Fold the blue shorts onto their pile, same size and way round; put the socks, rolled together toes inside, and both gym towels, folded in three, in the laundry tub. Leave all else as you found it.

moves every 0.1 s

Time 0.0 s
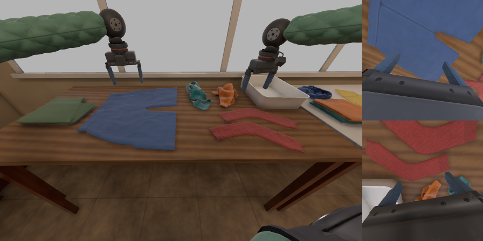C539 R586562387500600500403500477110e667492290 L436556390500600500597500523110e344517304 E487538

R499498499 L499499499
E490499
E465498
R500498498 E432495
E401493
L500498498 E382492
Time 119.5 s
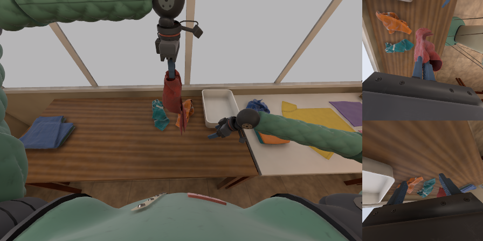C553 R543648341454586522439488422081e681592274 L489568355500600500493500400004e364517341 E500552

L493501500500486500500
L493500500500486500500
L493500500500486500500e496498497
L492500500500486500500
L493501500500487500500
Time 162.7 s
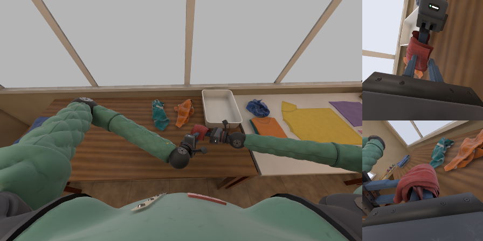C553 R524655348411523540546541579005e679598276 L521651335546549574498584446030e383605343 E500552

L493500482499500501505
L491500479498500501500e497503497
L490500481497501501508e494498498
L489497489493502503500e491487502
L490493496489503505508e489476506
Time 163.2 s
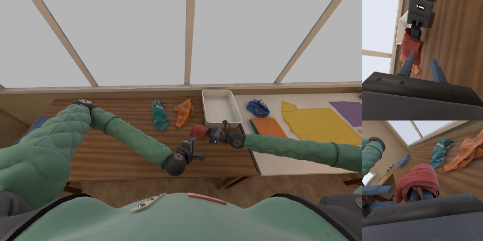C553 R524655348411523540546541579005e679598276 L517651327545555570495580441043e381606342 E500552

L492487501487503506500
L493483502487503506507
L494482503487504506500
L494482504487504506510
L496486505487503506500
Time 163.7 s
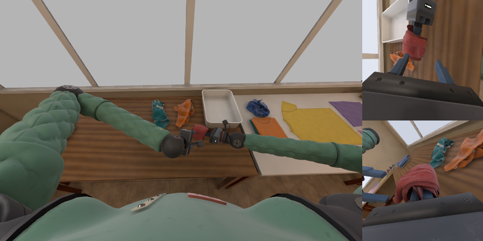C553 R524655348411523540546541579005e679598276 L514644329542574552482563424068e375588346 E500552

L498489507487503507509
L500490511488503507500e502463510
L501490513488503507509
L501492514488502507500
L500493515488502507509
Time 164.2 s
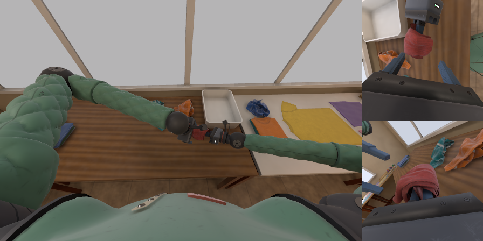C553 R524655348411523540546541579005e679598276 L514639335534589531472541413086e376571351 E500552

L501493516488503507500
L501494515488503508507
L502497514488503507500
L503498515489503507505
L504500514489503508500
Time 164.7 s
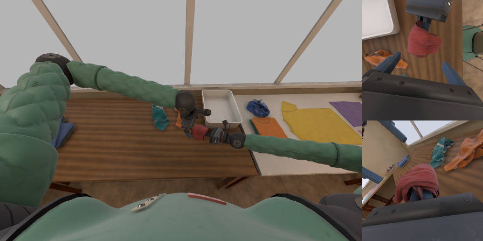C553 R524655348411523540546541579005e679598275 L515637343522597509463517409107e381561354 E500552

L505500514489503508503
L505501510491502506500
L503502504493501504500
hold
L499499499499501501500
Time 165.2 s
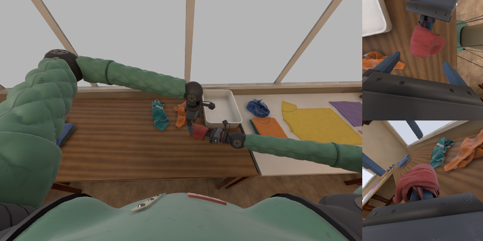C553 R524655347411523540546541579005e678598275 L517638348513599494459500409110e387560357 E500552

hold
hold
hold
hold
L499500499
hold
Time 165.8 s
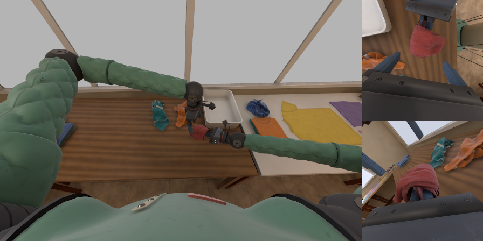C553 R524655347411523540546541579005e679598275 L518639348512599494459500409110e387560357 E500552

hold
L499499499
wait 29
L500501497
L502505494
L504509492e509506503
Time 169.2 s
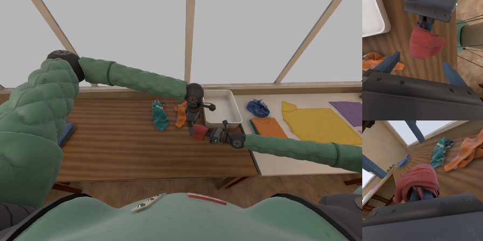C553 R524655347411523540546541579005e679598275 L519640347512599494459500409110e388561357 E500552

L505512492
L505514494
L505515495
L504515496
L503515496
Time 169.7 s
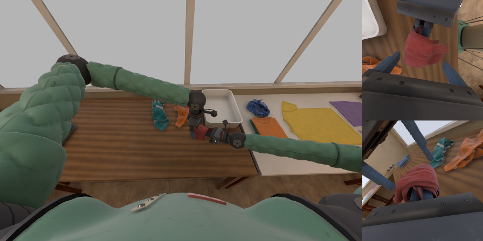C553 R524655348411523540546541579005e679598275 L521648345512599494459499409110e392565359 E500552

L503516497
L503516498501500500495
L503516498
L504516498500500499486
L504514499e509508501
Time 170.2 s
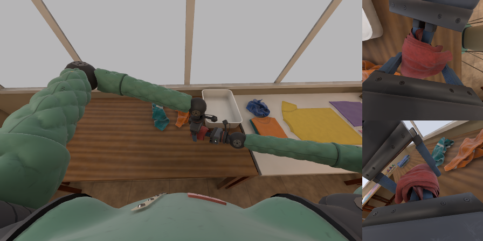C553 R524655347411523540546541579005e679598275 L524658344513599494459500409096e395571359 E500552

L503512499500500500490e508508501
L502507499500500500490e506505501
L501504499500500500492e503506500
L500500500e502504500
L500500500500500500491e502504500
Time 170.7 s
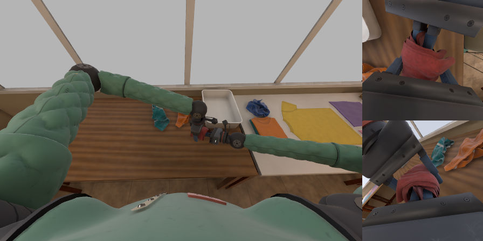C553 R524655347411523540546541579004e678598275 L525661344513599494459500409070e397574359 E500552

L500499501e503501501
L500499501500500500492
hold
L500499500
L499499500500500500496
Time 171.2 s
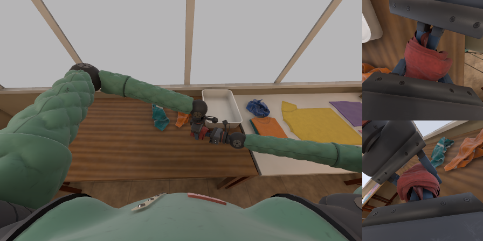C553 R524655347411523540546541579004e678598275 L526661346512599494459500409058e397573359 E500552

hold
L499499499
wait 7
R497498498500500500510
R497498498500500500508
Re498503502
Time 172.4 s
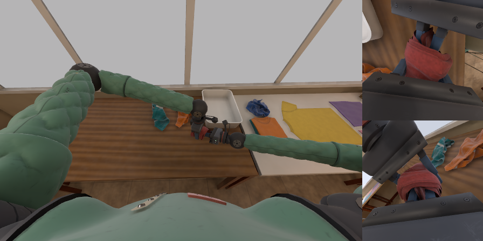C553 R523655347411523539545541579012e679597276 L526661346512599494459500409059e398573359 E500552

R497498499
hold
hold
R498498498e499496508
R499497498e499491511
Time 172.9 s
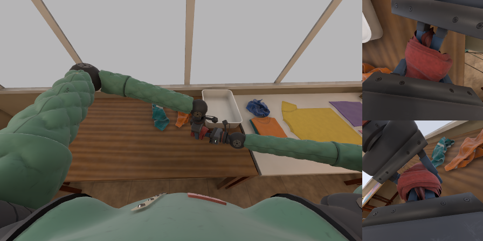C553 R523655347411523539545541579011e679596277 L526661346512599494459499409059e398573359 E500552

R501497498e500485514 L499499499501500500496
R503497497e501478518
R503497496e500474522 L498500498500500500492
R503496496e499471524 L498499498
R505496496e498468525 L497499498500500500495
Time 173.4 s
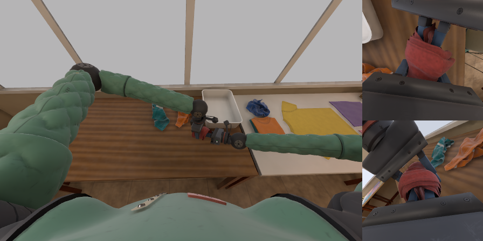C553 R525655346411523539545541579010e679586284 L526661346512599494459500409053e398573359 E500552

R503496496e496469527
R501496496e493468531
R501497496e490466534
R505497497e490463532 L498500500500500500495
R508497497e491466526
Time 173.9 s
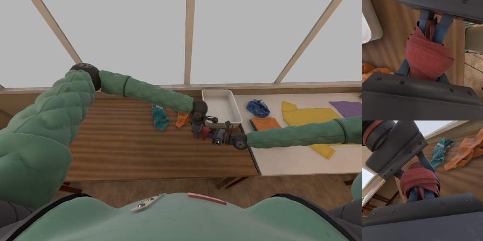C553 R527654345411523540546541579010e675569299 L526661345513599494459500409048e398573359 E500552

R508496497500501499500e492475518
R505497497e495485511 L498499498
Re498493506
R500498498
hold
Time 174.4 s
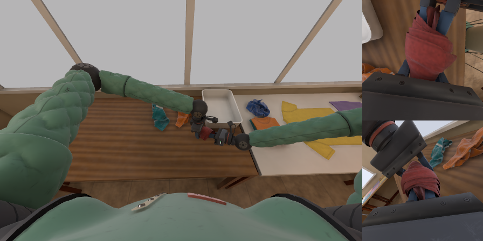C553 R529653344411523540546541579011e674562303 L526661346512599494459500409046e398573359 E500552

hold
hold
hold
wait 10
L500499499500500500510
L501500498500500500512
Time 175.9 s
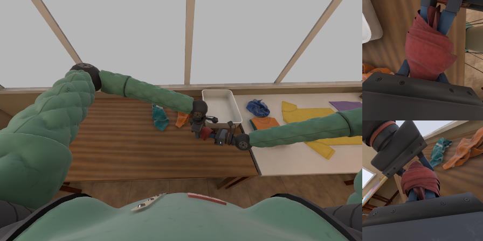C553 R529653344411523540546541579012e674562303 L526662346512599494459499409057e398573359 E500552

L503499497
L504498497501500500490
L504497497501500500490
L503498497500500500490
L501498498
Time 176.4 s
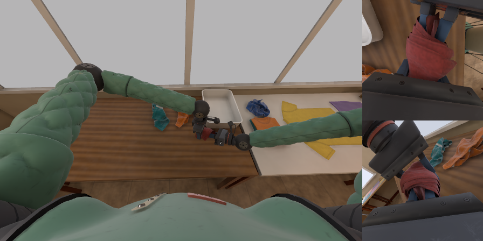C553 R530653344412523540547541578011e674562302 L528661345512599494459500409049e400574360 E500552

hold
L499498498500500499490
L500498498500500499490
L500498498500500500490
R498499500
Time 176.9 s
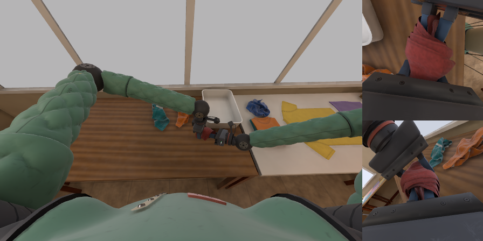C553 R530653344412523540547541578009e675562302 L528661345512599494459500409044e400574360 E500552

hold
L500498498500501500490
L500498498500501500490
L499498498500500500490
L500498497500500500490
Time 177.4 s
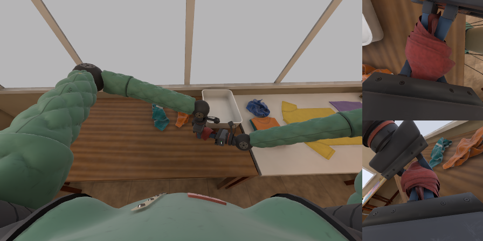C553 R530653344411523540546541578007e674562302 L528661345512599495459500409038e400574360 E500552

L500498497500500500490
L501498497500500499490
L501498497500500499490
L501498497500500500490
L501498497500501500490
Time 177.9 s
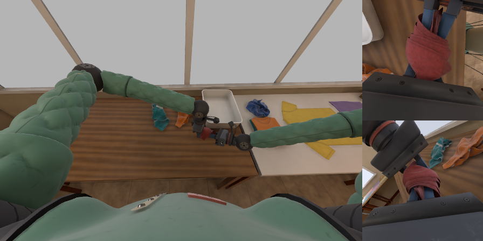C553 R530653344411524540546541579008e675561302 L527661345512599495460500409025e399574359 E500552

L501498496500501500490
hold
L502498496500500500490
L502498496500500500490
L502498496500501500491
L501498496
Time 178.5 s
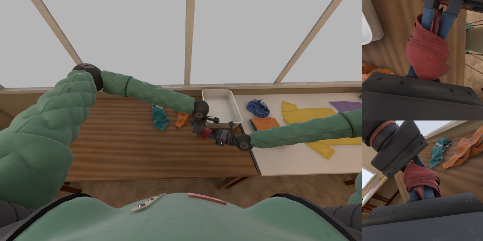C553 R530653344411523540546541578009e675561301 L527661345512599495459500409019e399574359 E500552

hold
hold
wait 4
L502498496500500499492
hold
L501498496499501500500
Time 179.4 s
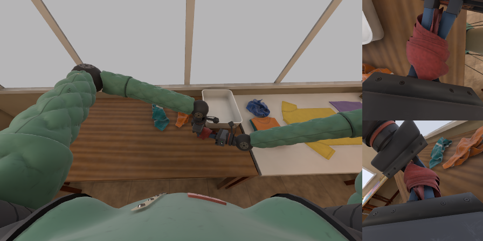C553 R530653344411523540546541578009e675561302 L527662345513599495460500408017e399574359 E500552

hold
L502498496500501500500
hold
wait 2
L500498497
L498499498
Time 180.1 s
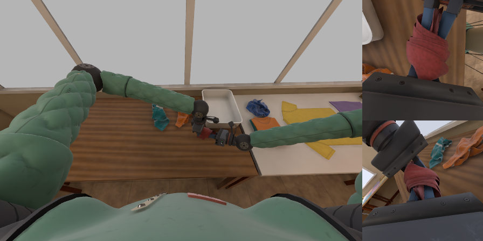C553 R530653344411523540546541578009e675561302 L527662346513599495459500409017e399574359 E500552

L497499498
L495500499
L494500499
L493501500500500500504
L493501500
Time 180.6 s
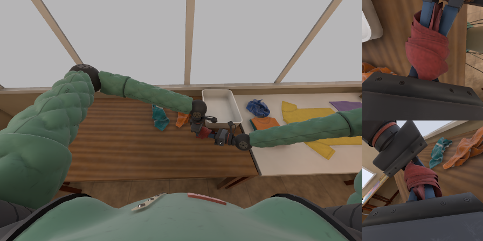C553 R530653344411523540546541579011e674562302 L525662346513599494459500409015e397574358 E500552

L493501501
L494500501
L495500500
hold
L498499499
